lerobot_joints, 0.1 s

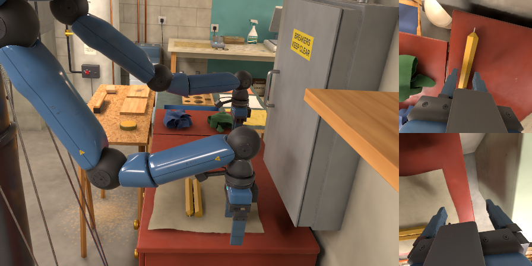R joints 6 25 88 0 -113 -6, 570 -267 975, 0 0 -100, 0 -100 0, 94. L joints 12 45 50 0 -95 -11, 667 345 952, 0 0 -100, 2 -100 0, 38. Torso joints 755. Base. Camera 417 -979 1530, 7 91 -40, 100 -5 6
{"right_j1.pos": 6.0, "right_j2.pos": 25.0, "right_j3.pos": 88.4, "right_j4.pos": 0.0, "right_j5.pos": -113.4, "right_j6.pos": -6.0, "right_grip.pos": 100, "left_j1.pos": 12.4, "left_j2.pos": 44.9, "left_j3.pos": 49.5, "left_j4.pos": 0.1, "left_j5.pos": -94.6, "left_j6.pos": -11.0, "left_grip.pos": 40, "t1.pos": 754.8, "forward.pos": 0.0, "left.pos": 0.0, "turn_left.pos": 0.0}

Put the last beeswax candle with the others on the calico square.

{"right_j1.pos": 6.0, "right_j2.pos": 25.0, "right_j3.pos": 88.5, "right_j4.pos": 0.0, "right_j5.pos": -113.4, "right_j6.pos": -6.0, "right_grip.pos": 100, "left_j1.pos": 12.5, "left_j2.pos": 44.7, "left_j3.pos": 47.8, "left_j4.pos": 0.1, "left_j5.pos": -92.6, "left_j6.pos": -11.0, "left_grip.pos": 40, "t1.pos": 754.8, "forward.pos": -0.1, "left.pos": 0.1, "turn_left.pos": 0.0}
